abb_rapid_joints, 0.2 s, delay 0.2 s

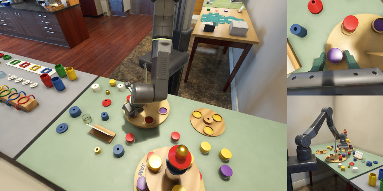R joints -34 58 86 -22 56 -31, 521 150 60, -7 -42 -90, -99 17 0, 51. Torso joints 458. Base. Camera 800 498 626, -51 -48 -72, -66 75 -3
MoveAbsJ [-33.5,58.0,85.6,-21.9,56.2,-31.3], vmax, fine, tool0;
g_MoveTo 51.4;
Set_torso [457.9];
Set_base [0.0,0.0,0.0];

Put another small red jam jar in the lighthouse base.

MoveAbsJ [-32.4,54.5,80.6,-15.1,55.9,-41.8], vmax, fine, tool0;
g_MoveTo 56.4;
